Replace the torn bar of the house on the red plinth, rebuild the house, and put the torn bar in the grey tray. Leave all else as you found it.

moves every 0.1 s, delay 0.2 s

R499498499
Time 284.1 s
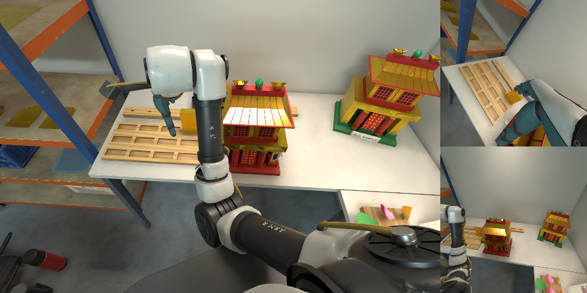C553 R467602350500600500464500593096t515488623i521606624m504606625r487607622l472604602e502616287

hold
R500499500501500499500
R502499503502501499500
R503499506504501498500
R505498510505502497500
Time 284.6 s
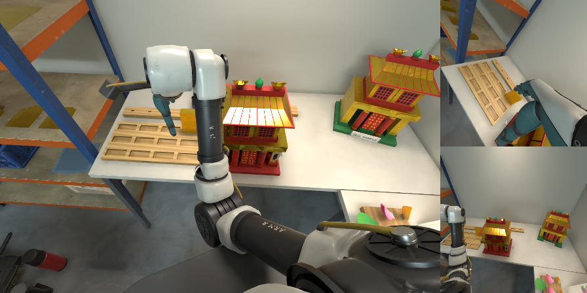C553 R467602350501600501464500593096t515488623i521606624m504606625r487607622l472604602e502616287

R506498513506502496500
R508497516507503495500
R510497518509503494500
R512496521511504493500
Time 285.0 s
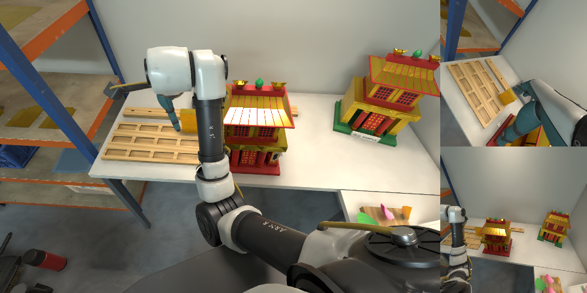C553 R470602356505600508467494594096t515488623i521606624m504606625r487607622l472604602e503617288

R515495523512504491500
R518493525512504489500
R520491526513504487500
R522489527515505486500
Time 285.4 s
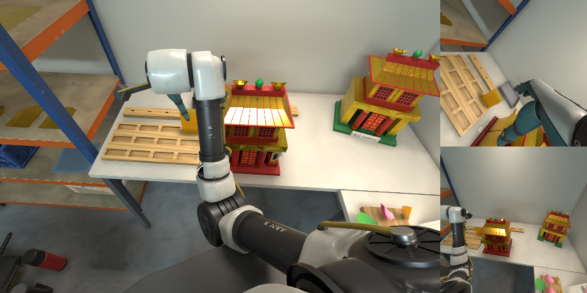C553 R476600366517596522471484594096t515488623i521606624m504606625r487607622l472604602e503617288

R524486526516505484500
R527484525516505482500
R528480525516505479500
R529477523516505477500
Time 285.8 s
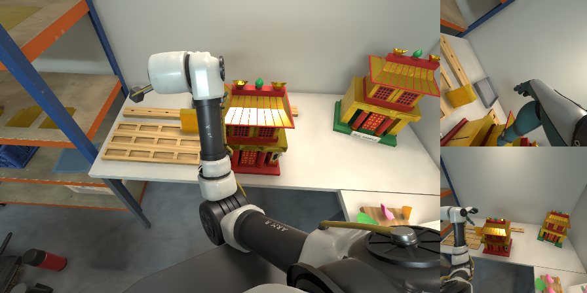C553 R488594380542581541472469591096t515488623i521606624m504606625r487607622l472604602e505617289

R529472521517505474500
R528470518516505472500
R525466516516505470500
R522463512516506467500
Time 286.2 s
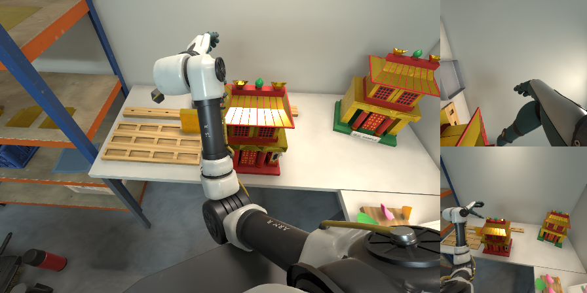C553 R502583390570549552465460585096t515488623i521606624m504606625r487607622l472604602e507618289

R518461509515506465500
R513459505514506463500
R507458502514506461500
R499459500513507459500
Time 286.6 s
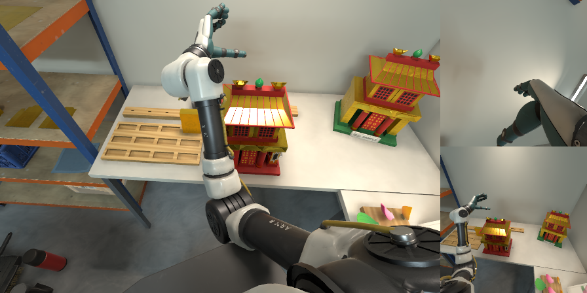C553 R510568394586505551454462581096t515488623i521606624m504606625r487607622l472604602e508618289

R491462498512507457500
R483465497511507456500
R476471496510507454500
R469478496509507454500
